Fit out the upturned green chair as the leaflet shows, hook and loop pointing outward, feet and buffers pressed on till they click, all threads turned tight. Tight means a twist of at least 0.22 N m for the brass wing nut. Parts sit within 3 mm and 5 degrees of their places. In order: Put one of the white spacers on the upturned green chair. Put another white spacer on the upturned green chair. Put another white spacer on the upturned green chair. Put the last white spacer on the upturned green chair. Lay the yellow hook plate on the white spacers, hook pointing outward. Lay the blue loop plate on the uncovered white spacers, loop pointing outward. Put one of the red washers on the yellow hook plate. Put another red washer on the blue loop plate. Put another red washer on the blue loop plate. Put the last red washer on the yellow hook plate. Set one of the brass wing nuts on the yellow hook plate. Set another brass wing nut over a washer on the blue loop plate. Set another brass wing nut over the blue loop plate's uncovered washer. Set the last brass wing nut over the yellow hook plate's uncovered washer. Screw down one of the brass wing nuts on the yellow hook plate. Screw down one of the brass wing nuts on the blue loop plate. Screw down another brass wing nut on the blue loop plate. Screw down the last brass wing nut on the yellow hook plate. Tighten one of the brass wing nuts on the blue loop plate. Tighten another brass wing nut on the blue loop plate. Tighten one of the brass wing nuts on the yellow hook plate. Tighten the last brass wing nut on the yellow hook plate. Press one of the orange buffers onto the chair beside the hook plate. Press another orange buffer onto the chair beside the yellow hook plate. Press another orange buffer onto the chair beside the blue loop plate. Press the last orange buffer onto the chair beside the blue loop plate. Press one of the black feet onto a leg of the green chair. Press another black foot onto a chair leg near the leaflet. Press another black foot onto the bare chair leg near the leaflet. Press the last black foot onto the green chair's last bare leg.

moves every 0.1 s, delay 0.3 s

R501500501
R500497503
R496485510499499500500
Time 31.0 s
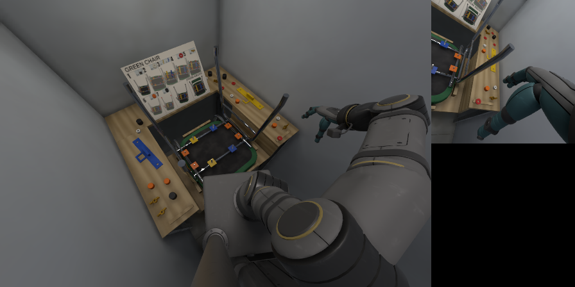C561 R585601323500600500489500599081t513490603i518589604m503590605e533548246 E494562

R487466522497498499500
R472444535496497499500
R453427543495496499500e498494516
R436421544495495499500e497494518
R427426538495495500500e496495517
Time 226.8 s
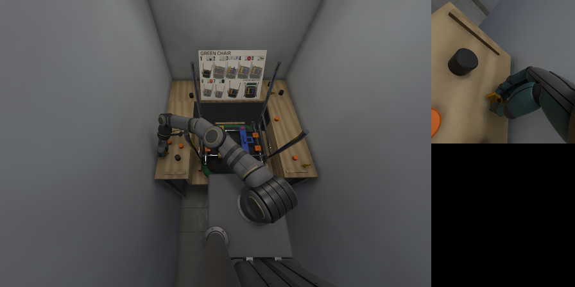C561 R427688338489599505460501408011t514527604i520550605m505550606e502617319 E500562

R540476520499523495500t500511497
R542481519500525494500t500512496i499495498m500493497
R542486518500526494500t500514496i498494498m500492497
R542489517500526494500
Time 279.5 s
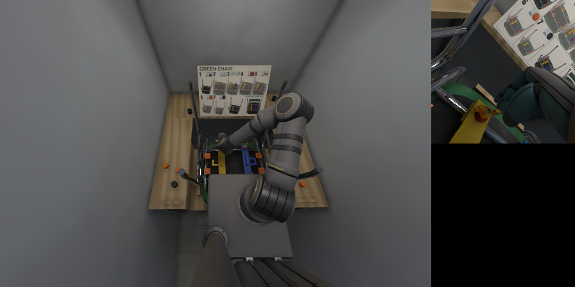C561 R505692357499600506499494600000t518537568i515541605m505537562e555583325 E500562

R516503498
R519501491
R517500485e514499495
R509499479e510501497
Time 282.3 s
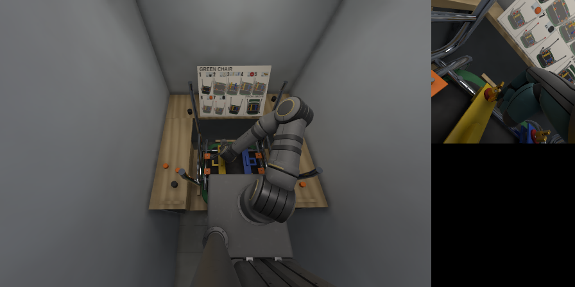C562 R512693347499600506499494600000t518537568i514544606m505537562e563585325 E500562

R498501525
R508501523i500498499
R516501519i500502500
R522500511i499503501
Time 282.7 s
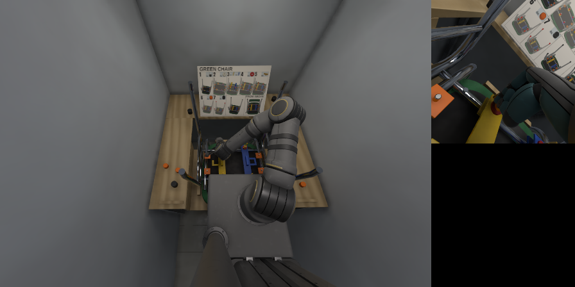C561 R501696352499600506499494600000t518537568i515539604m505537562e554589328 E500562

R525500503i499506502e517496493
R523500493e518497493
R520500485i499504501
R512499479i499505502
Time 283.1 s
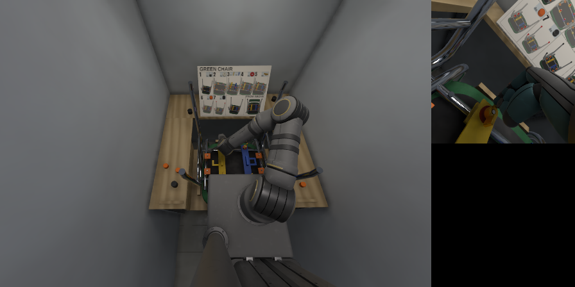C561 R506696358499600506499494600000t518537568i515537603m505537562e555588327 E500562

R503499476i499505501
R493499477i500498499
R485500481i501494498
R479500489i501496498
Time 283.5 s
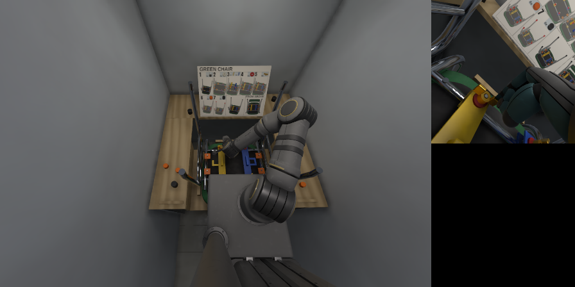C562 R516698352499600506500494600000t518537568i514546606m505537562e565590323 E500562

R476500497i500497498
R477500506i500499499e487507506
R481500514e490506505
R489500521i500500499e496504502
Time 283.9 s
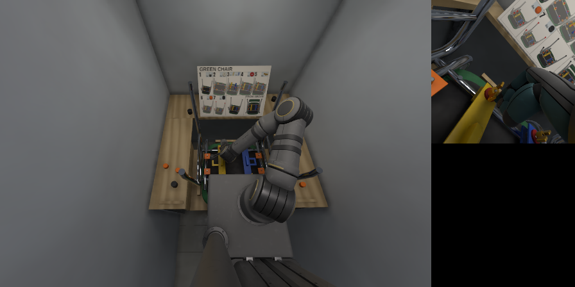C563 R513699342499600506499494600000t518537568i514541605m505537562e564591319 E500562

R497500524i499503501
R507501523
R515501519
R522501512
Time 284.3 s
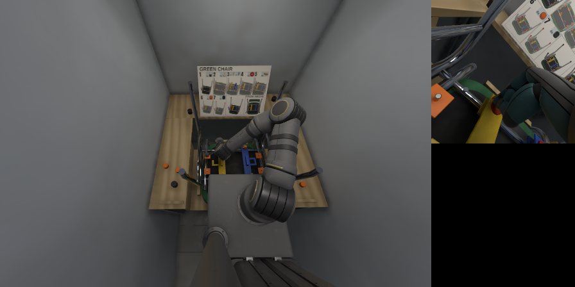C561 R501696352499600506499494600000t518536568i515536603m505537562e554590328 E500562

R525500503i499504501
R524500494i499502501
R520499485i499503501
R512500479i499503501
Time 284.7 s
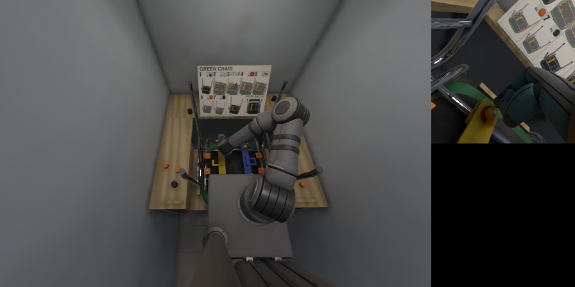C561 R505696358499600506499494600000t518537568i515537604m505537562e556589327 E500562

R504499476
R494499477e500505502
R486499481i500498499
R480500488
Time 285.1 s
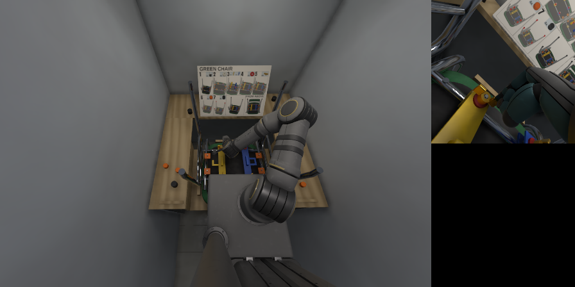C561 R511696354499600506499494600000t518537568i514543605m505537562e560587325 E500562

R477500496i500497499
R477500506i501493498
R480500514i501495499
R487501521i500499500
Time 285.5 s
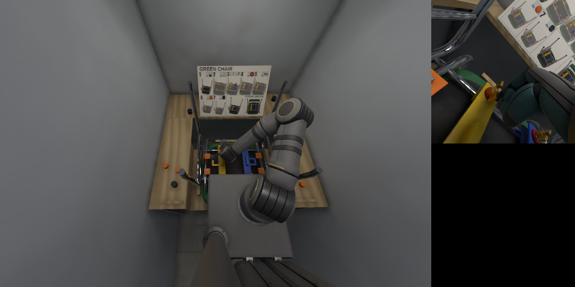C562 R512693347499600506499494600000t518537568i514544605m505537562e564586325 E500562

R496501524i500501500
R506501523i500501500
R515500520i499503501e510498496
R522500512i499505502e515497494
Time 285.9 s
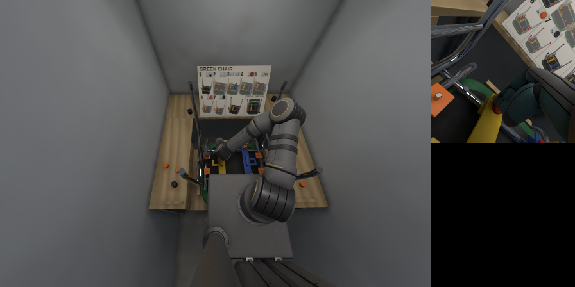C561 R501697352499600506499494600000t518537568i515537604m505537562e555591328 E500562

R524500504i499506502e517496493
R521500497i499505501e516496493
R516500494e511497495
R510500492i499506501
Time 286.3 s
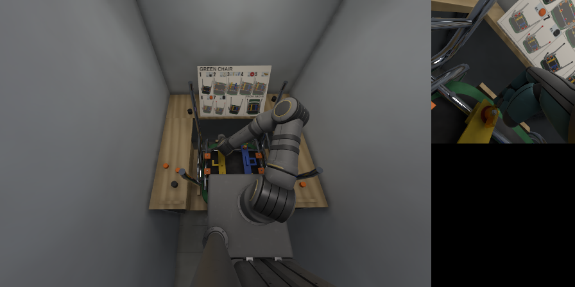C561 R505697358499600506499494600000t518537568i515537603m505537562e556590327 E500562

R506500493i500501500
Ri500498499
Ri501494499
R502500498i501493498
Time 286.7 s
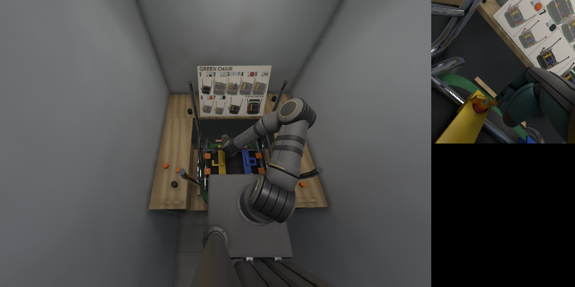C561 R510697356499600506499494600000t518537568i514544605m505537562e560589325 E500562

Ri501492497
Ri501492497
Ri501492497
Ri502491497
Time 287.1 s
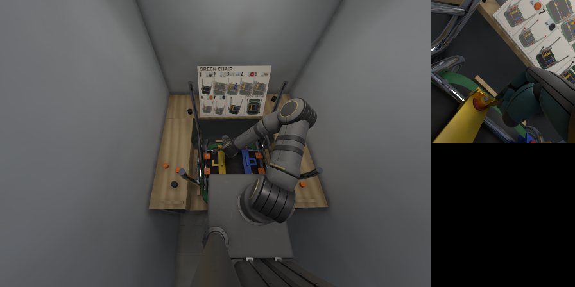C561 R510697355499600506499494600000t518537568i514543605m505537562e561589325 E500562

Ri502491496
Ri501493497
Ri501491496
R502493499i501489495
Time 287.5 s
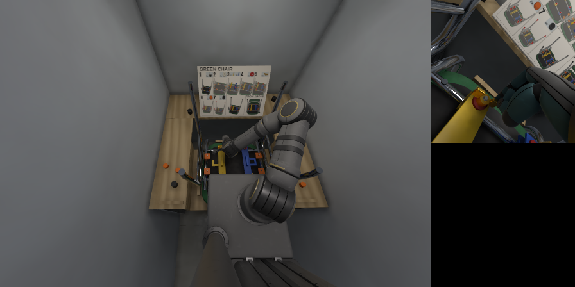C561 R510697355499600506499494600000t518537568i515540604m505537562e561589325 E500562

R505483500500500500500i502488495
R516481498502501500500i500490495
R533487493504502499500i501490495e521486484
R549494492506503499500i499502501e531492480
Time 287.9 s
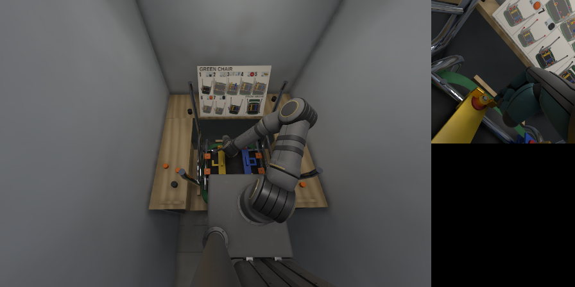C562 R516693354499600506499494600000t518537568i516538604m505537562e566585323 E500562

R561498493505504500500i499505503e537492474
R564495496502504501500i499507503
R562489498498505501500i499504502
R551489500495505500500i499504501
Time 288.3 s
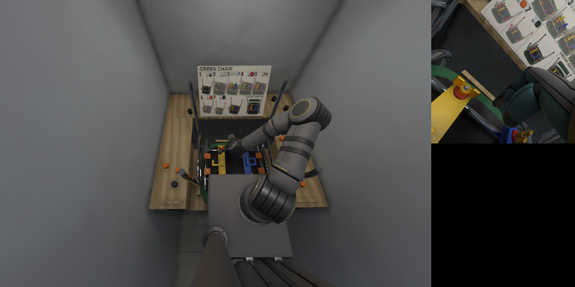C561 R521692354500599511501489599000t518537568i516532601m505537562e566584321 E500562

R538495501495505500500
R523501501496504500500
R513503501
hold
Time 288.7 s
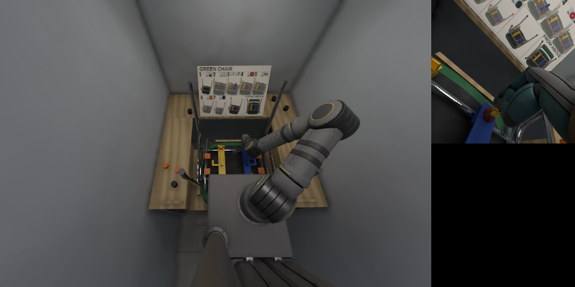C562 R544686353500600509506491599000t518537568i515538604m505537562e580574310 E500562

hold
hold
hold
R504502493
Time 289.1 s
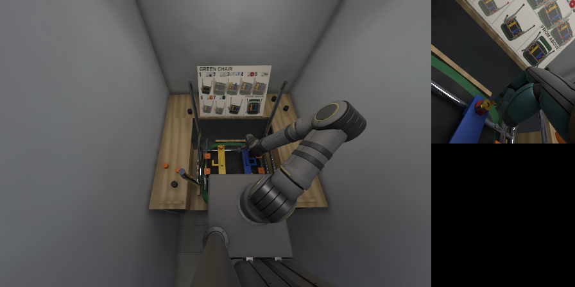C562 R549687353500600507509493599000t518537568i514540604m505537562e581572308 E500562

R509506487
R509510487
R506513491e511514499
R502513494e508514502
R499511496e505512503
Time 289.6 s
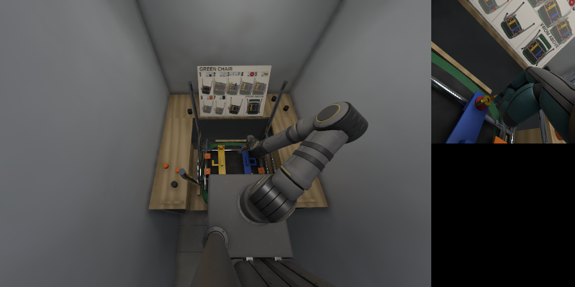C562 R550688350500600507509493599000t518537568i514540604m505537562e582572307 E500562

R492506495e500509506
R484503495e496507508
R480501500e492506511
R479501507e489506513
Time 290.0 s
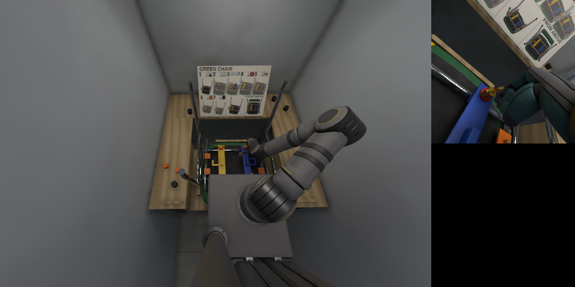C562 R551692348500600507509493599000t518537568i514540604m505537562e585576307 E500562

R483501516i500503501e489504513
R488501522e490503511
R498501524i499503501e493501507
R507501523e497500502
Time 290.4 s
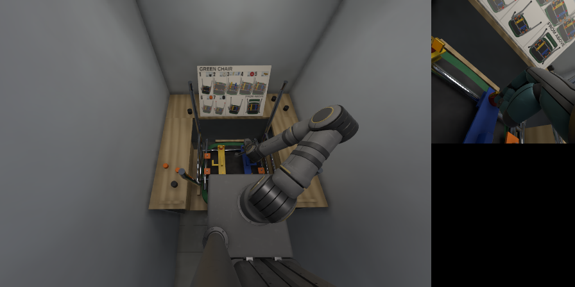C562 R545692349500600507509493599000t518537568i515540604m505537562e583578310 E500562

R516500518e502498497
R521500512e507498493
R524500503e511497489
R524500494e513497487
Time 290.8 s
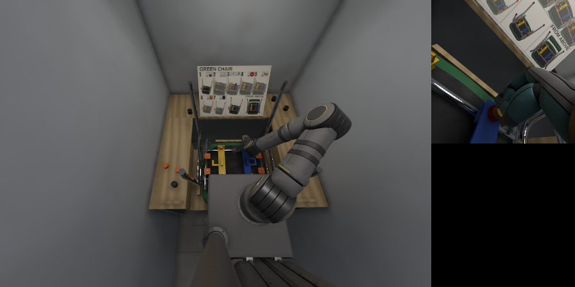C562 R544693355500600506509494599000t518537568i515540604m505537562e580579313 E500562

R519500486e513497486
R512499479e511497487
R503499477i500501500e508499491
R494499477i500499500e505500495
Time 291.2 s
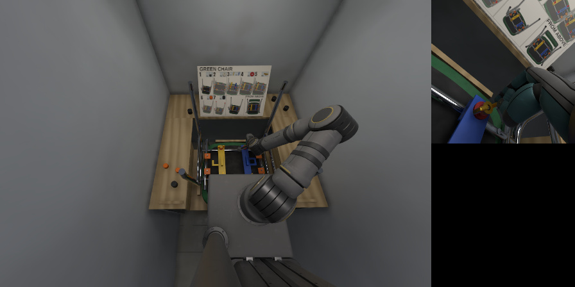C561 R546696358500600507509493599000t518537568i514542605m505537562e578582311 E500562

R486500481i500497499
R480500487i501494498
R476500496i501494498
R475500505i501493498
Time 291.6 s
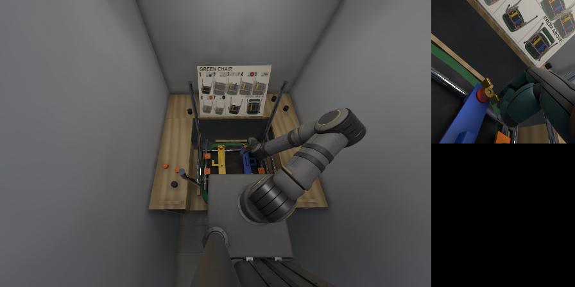C562 R552693350500600507509493599000t518537568i513547606m505537562e586578307 E500562

R479501514i502491497
R486501521i501493497
R496501524i501495498
R505501524
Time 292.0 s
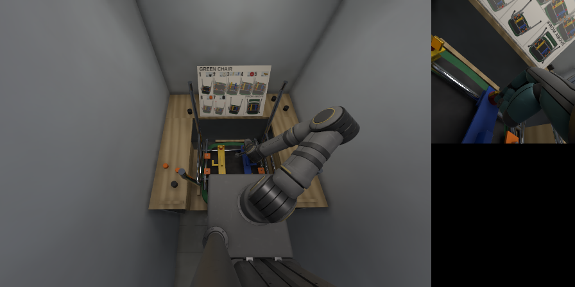C562 R546693348500600507509493599000t518537568i515540604m505537562e584579309 E500562

R514501519
R520500513i500501500e507499493
R524500504e511498489
R525500496i500502500e514498486
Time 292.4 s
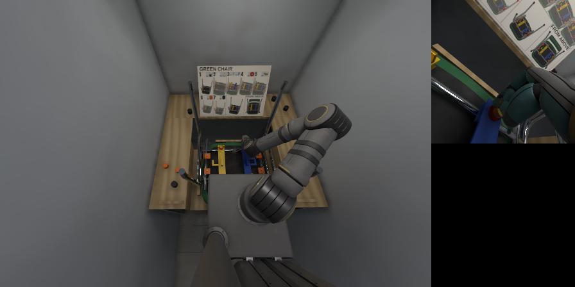C562 R544693355500600506509494599000t518537568i516531601m505537562e581579312 E500562

R521500487i499503501e514497485
R516499480e512497486
R506499476i499501500e509498489
R497499475i500499500e506500494
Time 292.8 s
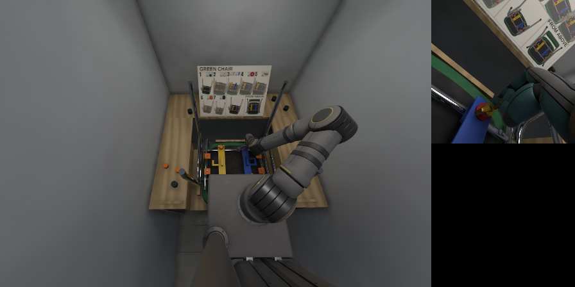C561 R546696358500600507509493599000t518537568i516534601m505537562e578582311 E500562

R487499480i501495498e501502500
R481500486i500497499e497504506
R476500495i501492497e492505511
R476500503i501495498e489505514
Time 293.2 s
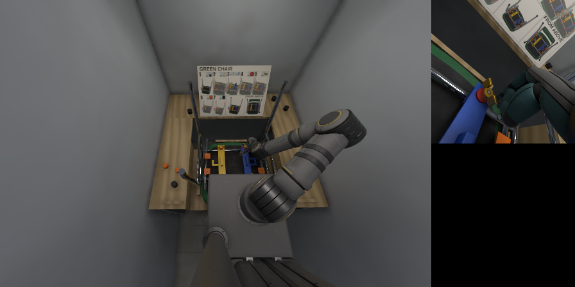C562 R552693350500600507509493599000t518537568i515540604m505537562e586578306 E500562

R480500512i501494497e488504514
R486501519i501496498e490503512
R495501523
R504501524
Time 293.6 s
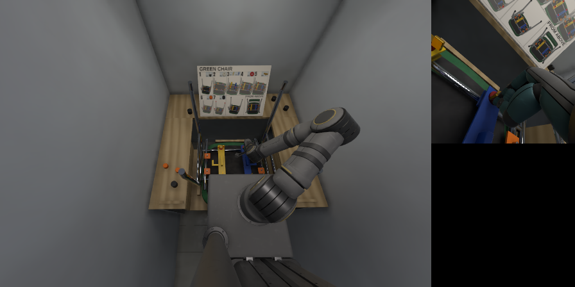C562 R546693348500600507509493599000t518537568i516533601m505537562e585580309 E500562

R514501521i500501500
R521501515i500501501
R524501506i500502501
R525500498i499503502
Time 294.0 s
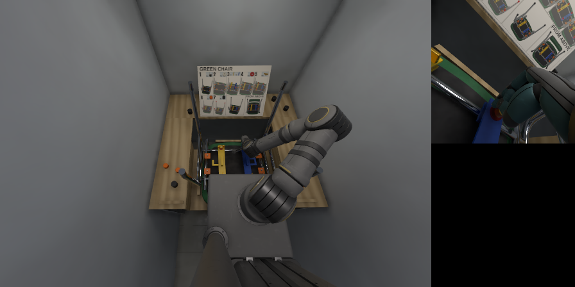C561 R539696356500600506509494599000t518537568i517528599m505537562e577584313 E500562

R523500488i499503501
R518500481i499503502
R511499477i499504502e512499487
R504500476i499504502e510500490
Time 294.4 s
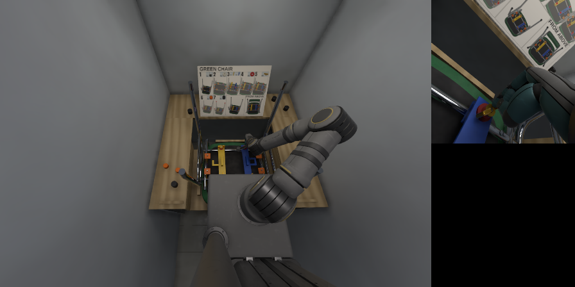C561 R545697358500600507509494599000t518537568i517529599m505537562e578583311 E500562

R494501478
R485501483
R478500493i499502501
R477500502i499504502
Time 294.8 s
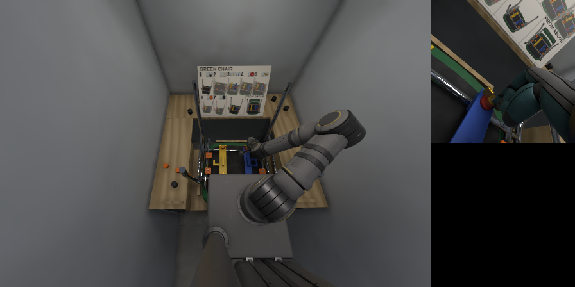C561 R547697351500600507509493599000t518537568i515536602m505537562e582582308 E500562

R480500511i499505503
R485500518
R494500523
R502501524
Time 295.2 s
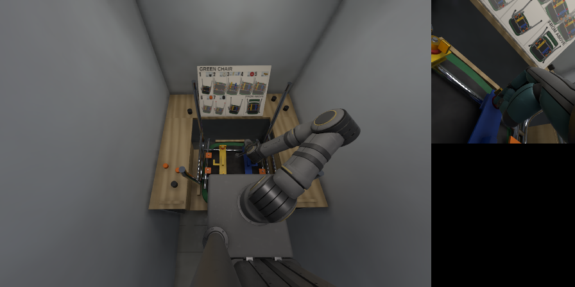C562 R546693348500600507509493599000t518537568i515537603m505537562e585580309 E500562

R511501520e501500499
R518501515e507499494
R523500506e510498490
R524500499e512497487
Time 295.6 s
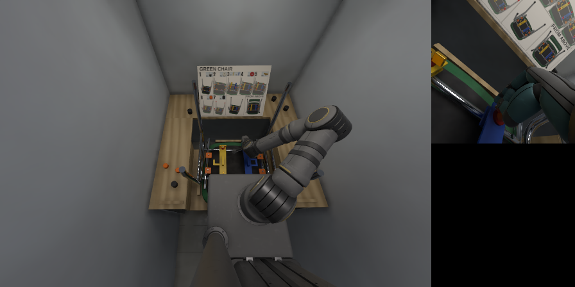C562 R544694355500600507509494599000t518537568i514540605m505537562e582581312 E500562

R520499489e512496486
R515499483e512497486
R507499478e509498489
R499499477e507500492
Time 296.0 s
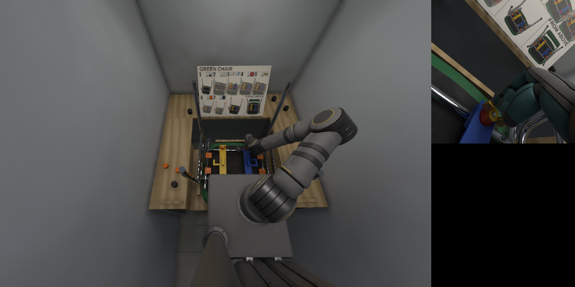C562 R551694357500600507509493599000t518537568i514540605m505537562e584581310 E500562

R490500480
R484500483i500498499
R481501488i501491498
R480501494i502486496
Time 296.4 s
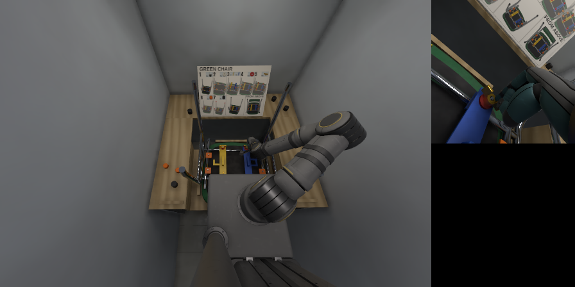C562 R553693351500600507509493599000t518537568i514546606m505537562e587580306 E500562

R482502498i503481495
R487503499i504478495
R491502498i504476494
Ri504476493
